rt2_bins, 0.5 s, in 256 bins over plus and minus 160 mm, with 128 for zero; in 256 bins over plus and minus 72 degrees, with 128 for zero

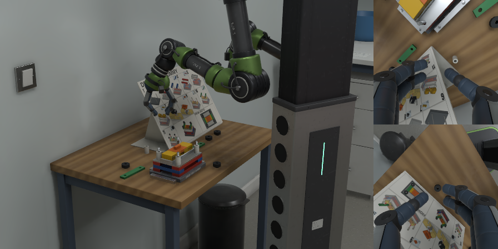R 435 -57 211, 0 1 -100, -99 10 0, 22, tips 0 -20 146, 12 19 146, -12 19 147. L 338 324 184, 6 -15 -99, 34 93 -12, 27, tips 0 22 145, 12 -21 146, -12 -22 147. Base. Camera -1474 1196 848, 83 -45 -34, -48 -88 0

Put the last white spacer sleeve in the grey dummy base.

0 128 128 128 128 128 128 211 128 128 128 128 128 128 128 128 128 166 150 64 128 122 94 200 128 128 128 128 128 128 128 128 128 128 128 128
